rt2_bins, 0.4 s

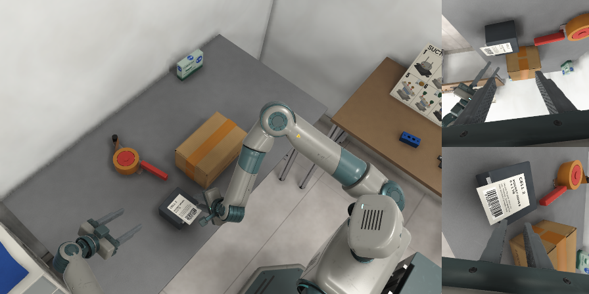R 584 52 130, 60 -10 -79, 73 -34 60, 31. L 685 301 249, 0 -85 -53, 100 0 0, 74. Base. Camera 222 552 1574, 27 -44 -86, -77 -63 8

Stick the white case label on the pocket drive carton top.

0 100 146 119 105 106 175 194 128 128 128 128 128 128 108 128 128 128
